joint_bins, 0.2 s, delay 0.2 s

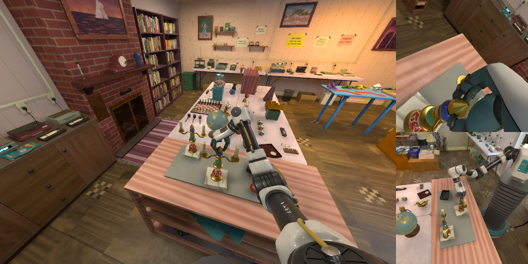R joints 42 32 83 67 -110 -58, 519 -345 1063, 0 0 -100, 33 94 0, 24, tips 17 23 125, 25 63 126, 6 62 126, -10 40 59, -22 40 54. Torso joints 436. Base. Camera 74 -37 1556, 75 -31 -58, -38 -93 0

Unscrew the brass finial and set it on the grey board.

99 137 169 108 167 207 98 128 132 129 127 128 129 128 128 128 128 128 128 129 128 130 128 128 128 128
